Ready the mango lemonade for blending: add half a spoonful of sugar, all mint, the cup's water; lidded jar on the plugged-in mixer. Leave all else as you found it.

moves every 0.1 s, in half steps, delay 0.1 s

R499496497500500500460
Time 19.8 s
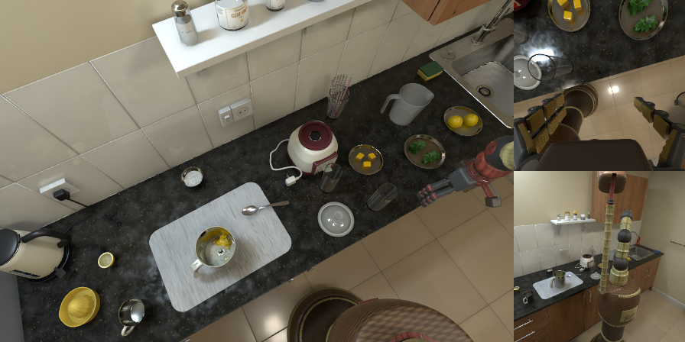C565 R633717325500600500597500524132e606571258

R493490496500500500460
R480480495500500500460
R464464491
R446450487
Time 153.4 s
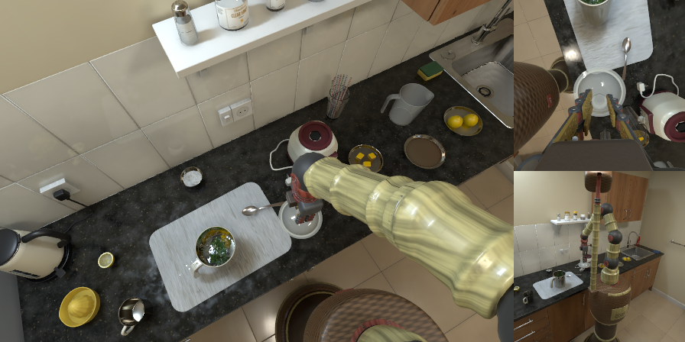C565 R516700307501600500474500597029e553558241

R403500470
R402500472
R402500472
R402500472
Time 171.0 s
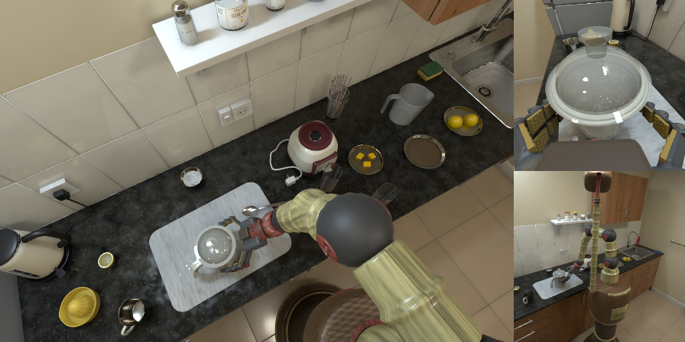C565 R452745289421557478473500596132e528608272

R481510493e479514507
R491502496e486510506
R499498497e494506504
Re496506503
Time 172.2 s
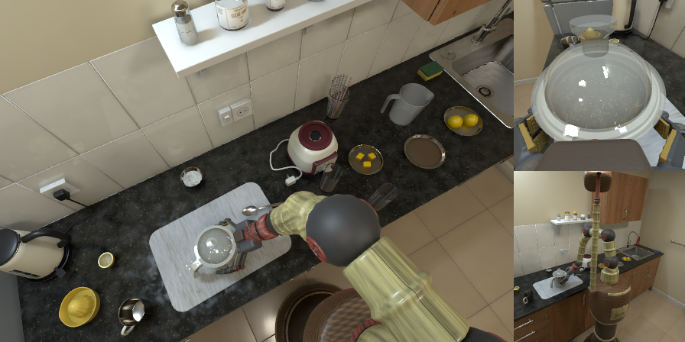C565 R449747288421557478474500596129e526610272

R504496497500500500460
R502496496500500500460
R502496496500500500490
R502496496500500500490
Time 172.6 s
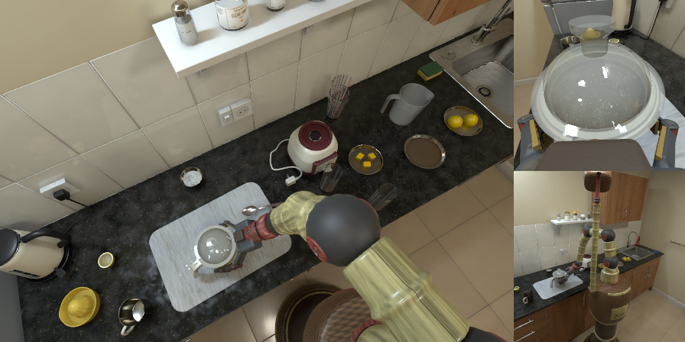C565 R449747288421557478474500596119e526609272

R504496497500500500490
hold
hold
hold
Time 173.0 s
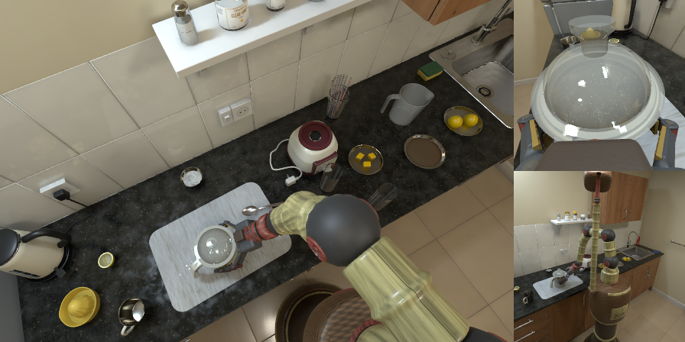C565 R449747288421557478474500596118e526609272

hold
hold
hold
hold
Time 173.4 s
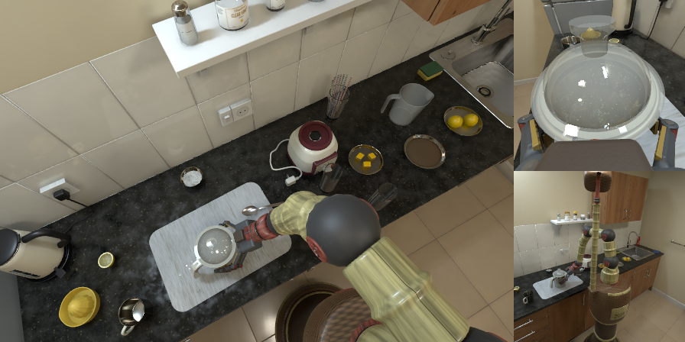C565 R449747288421557478473500596118e526609272

hold
hold
R503486499
R503474499
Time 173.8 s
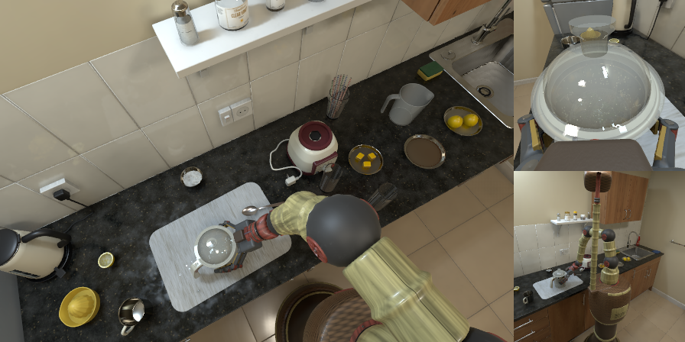C565 R449747288421558478474500596118e526609272

R501454503
R505440503502502501500
R507420504
R507410504
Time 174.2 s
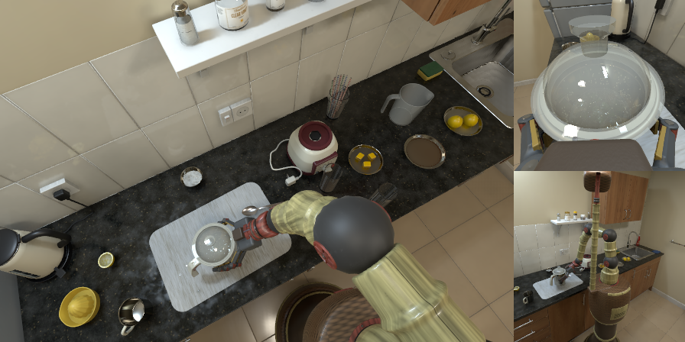C565 R450736288421558480475500597118e530600267

R507406508499502502500
R509408509499504502500
R514406516499504502500
R520408523500506500500
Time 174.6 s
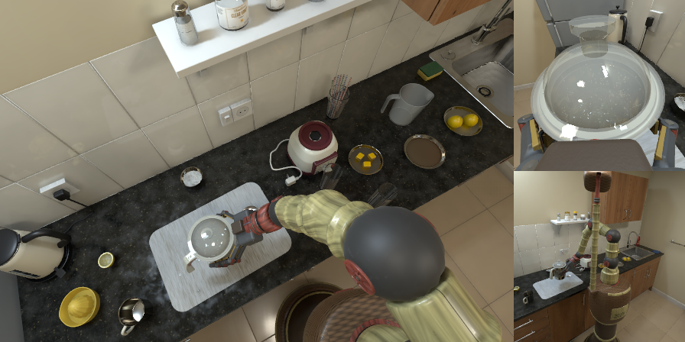C565 R451717291420558482478500597118e537587259

R529414532500508500500
R536422540501510503500
R544432551501512503500
R548444557499514502500
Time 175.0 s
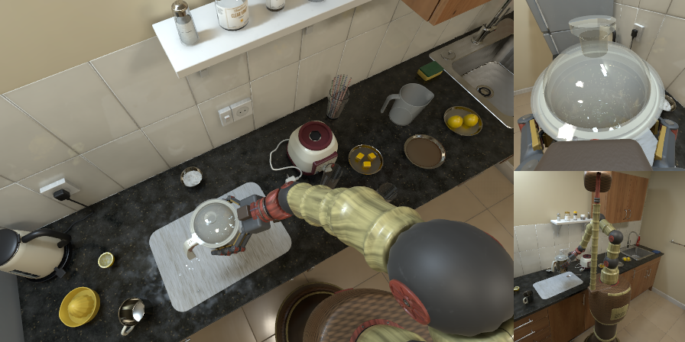C565 R459702299419558488485500599118e545577252

R552456562500514500500
R557468566502516501500
R560478568502516501500
R561486566500516500500
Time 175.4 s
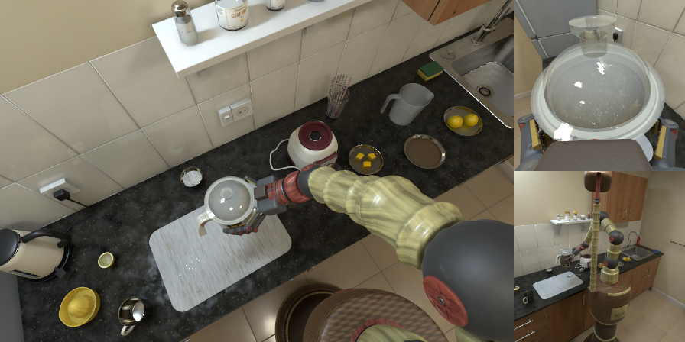C565 R469696311418557496495500600118e550575252

R560492568500518500500
R561494570500518500500
R562494569500516500500
R562494569502516501500
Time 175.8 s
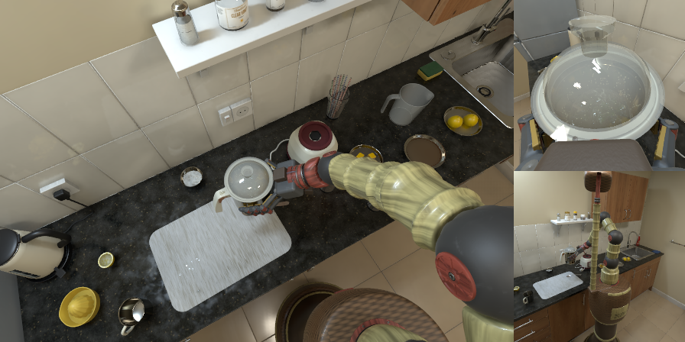C565 R483696328418557506508501600118e556576257

R562496569502518501500
R563496567501518498500
R563494567501516498500
R561492566502516501500
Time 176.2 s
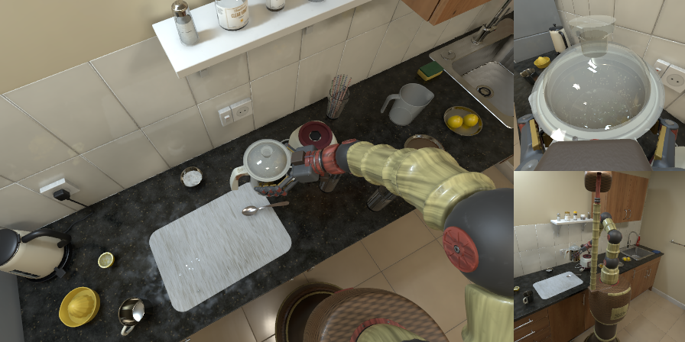C565 R496696343420558516520500598118e560578262

R563494567502518501500
R563494567500518500500
R561494566500516500500
R561494566503516499500
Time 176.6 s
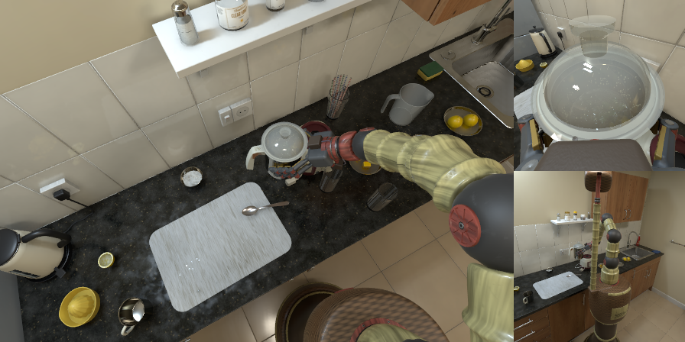C565 R507697356422557525531501595118e564580266

R561494566503518499500
R562492564500518500500
R562494564500516500500
R561496566500516500500
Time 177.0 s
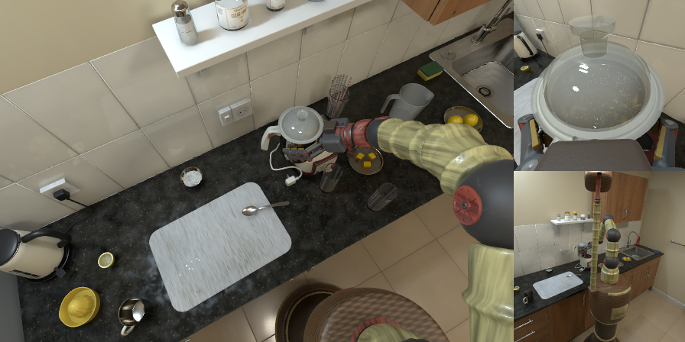C565 R520697371426557534542500591118e568582271

R559494565503516499500
R557492560503516499500
R549496549500514500500
R540502540500512500500
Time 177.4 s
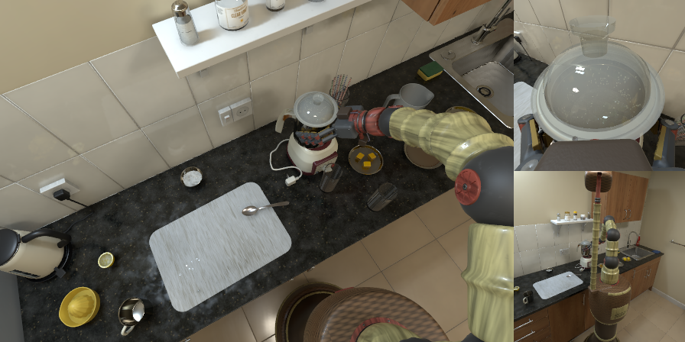C565 R532698386430557542552500585118e572586277

R527510527503508499500
R517516515503506499500
R506520505500504500500
R502516501
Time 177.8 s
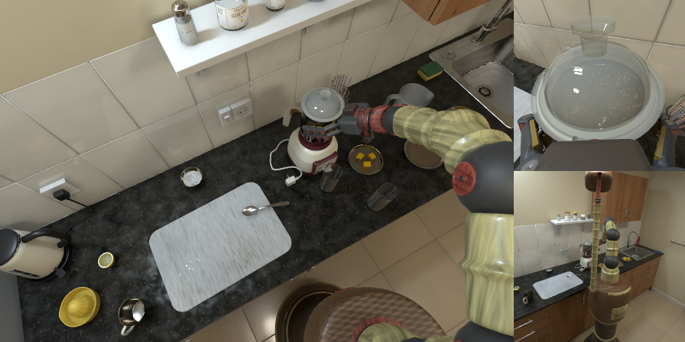C565 R538702392432557547557500582118e575590281

hold
R500496496
hold
R501492494
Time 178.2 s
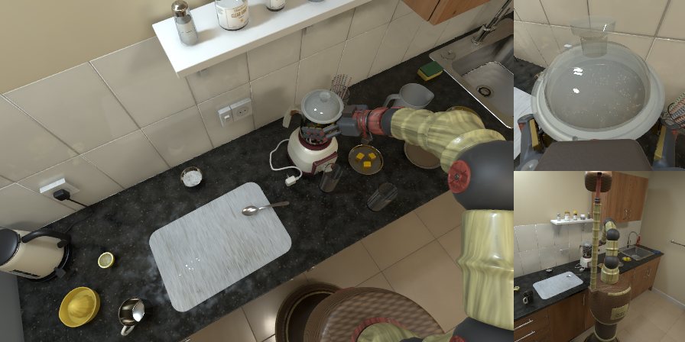C565 R538704392432557547557500582118e575592283

hold
hold
hold
R497492496
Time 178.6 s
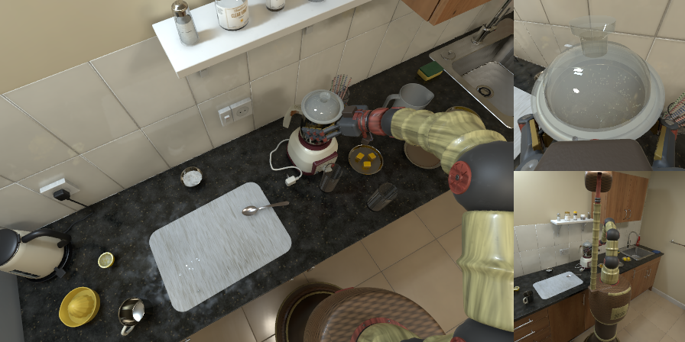C565 R538704392432557547557500582118e575592283

hold
hold
hold
hold
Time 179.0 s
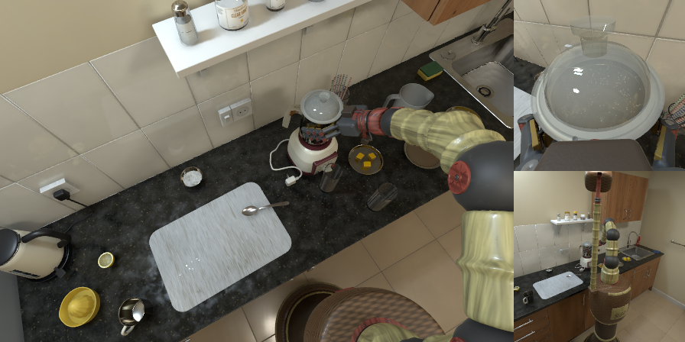C565 R537704392432557547557500582118e575592283

Re499494515
hold
hold
hold
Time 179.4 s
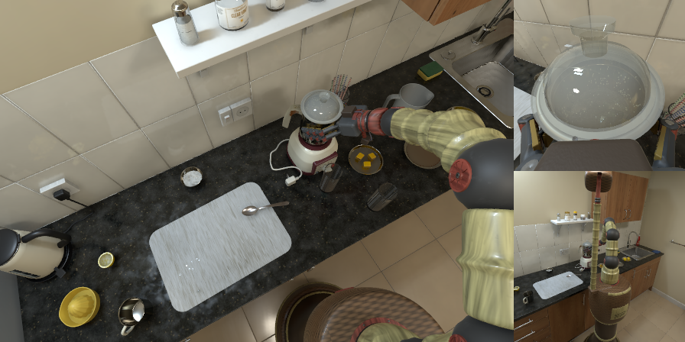C565 R537704392433557547557500582118e575591283

hold
hold
hold
hold
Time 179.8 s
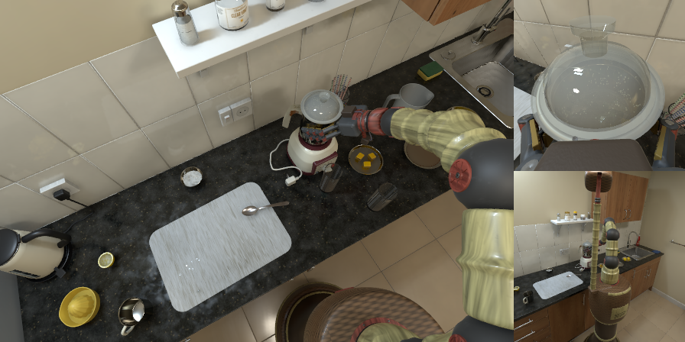C565 R537704392433557547557500582118e575591283

hold
hold
hold
hold
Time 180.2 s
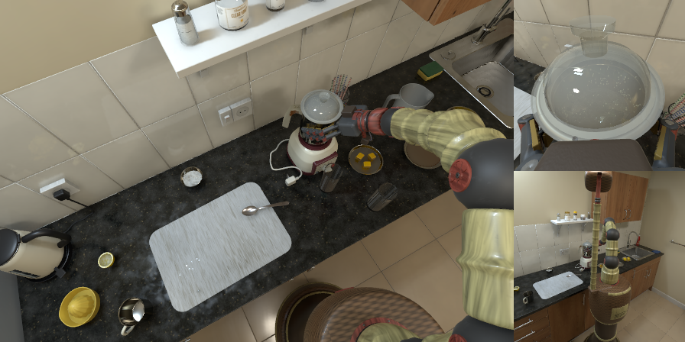C565 R537704392433557547557500582118e575591283

R502494496
R504498497
R506500496
R506502496
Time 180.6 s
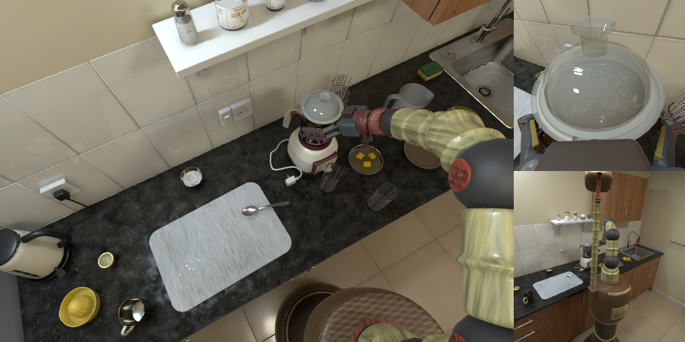C565 R538705392432557547557500582118e575592284

R504502497
R502502496
R502502496
R500504496
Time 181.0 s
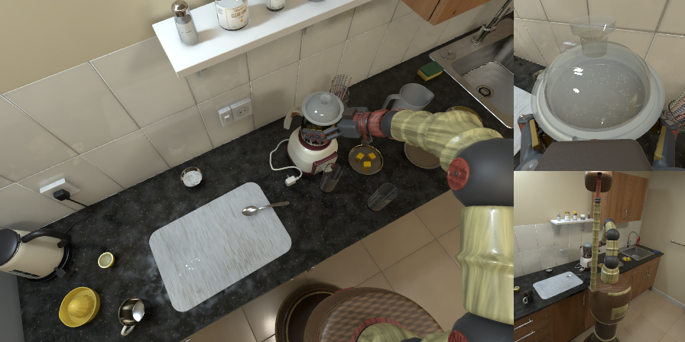C565 R539707392432557547557500582118e576593284

R500504496
R500502496
R499502497
R500504496
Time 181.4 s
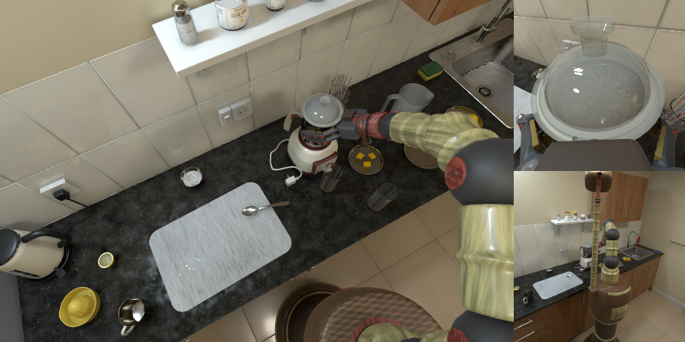C565 R539710392432557547557500582118e576594285

R500502496
R500492496
hold
hold
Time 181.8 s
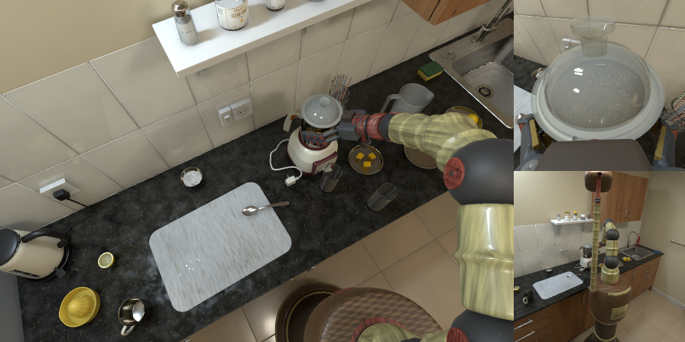C565 R539710392433557547557500582118e576595286

hold
hold
hold
hold
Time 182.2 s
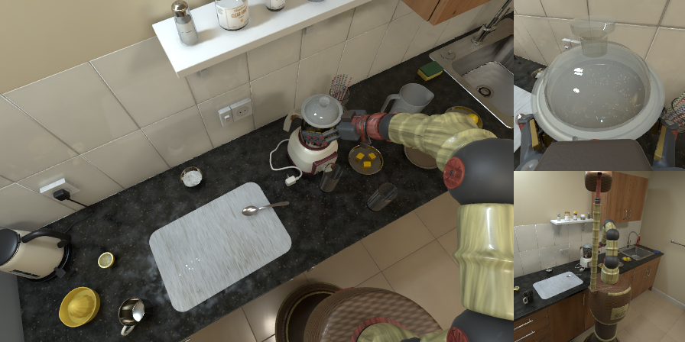C565 R539710392432557547557500582118e576595286

hold
hold
hold
hold
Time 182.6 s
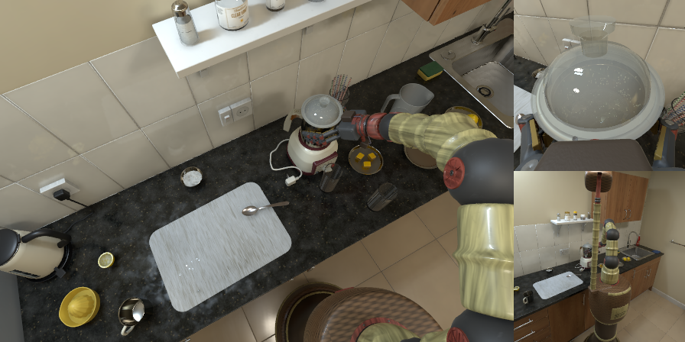C565 R539710392432557547557500582118e576595286

hold
hold
hold
hold
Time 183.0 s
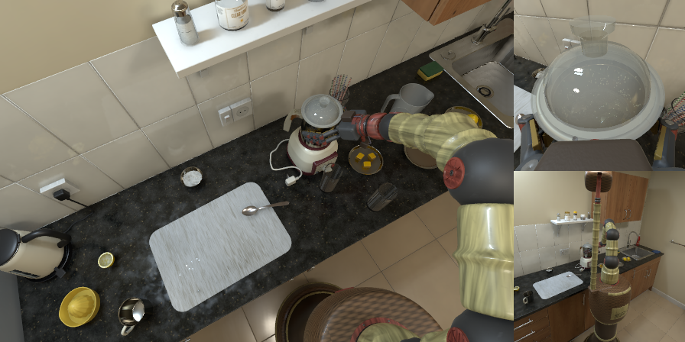C565 R539710392432557547557500582118e576595286

hold
hold
hold
hold
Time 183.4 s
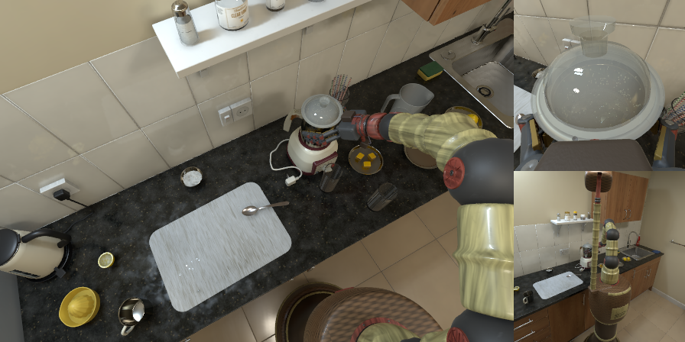C565 R539710392432557547557500582118e576595286

hold
hold
hold
hold
